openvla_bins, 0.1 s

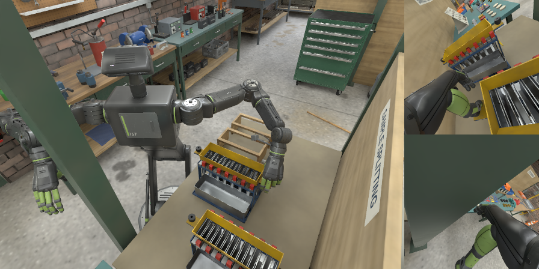R -509 220 818, 5 75 67, 29 63 -72, 96, tips 15 -22 117, 21 116 118, 4 117 119, -12 117 115, -28 114 95. L 275 211 963, 4 74 67, 37 -63 68, 36, tips 23 -25 124, 24 -76 126, 6 -76 125, -10 -41 66, -22 -39 59. Base. Camera 1024, -5 -74 -67

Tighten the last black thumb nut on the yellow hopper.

128 128 128 128 128 128 255 128 128 128 128 128 128 128 128 128 128 128 128 128 128 128 130 127 129 128 128 128 123 127 129 128 128 128 128 128 128 128 128 128 128 128 128 128 128 128 128
